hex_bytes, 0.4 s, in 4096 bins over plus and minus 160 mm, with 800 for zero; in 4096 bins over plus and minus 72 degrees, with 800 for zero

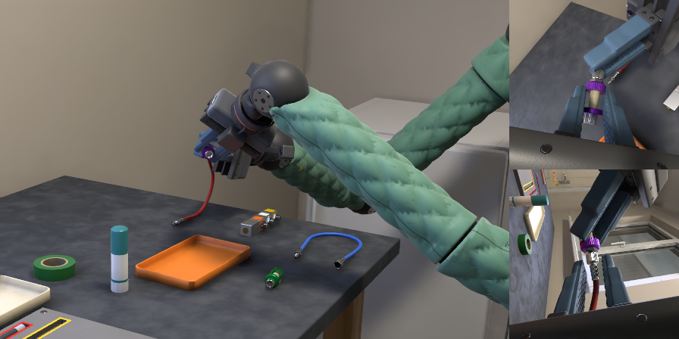R -72 340 1414, -57 -19 -80, 26 -96 5, 20. L -63 337 1370, -52 61 60, 81 57 12, 20. Camera 1352, 1 26 97, 100 -4 0

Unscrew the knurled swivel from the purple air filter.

80F7FD7FFA43806A4FD238067FF806800800800FFF
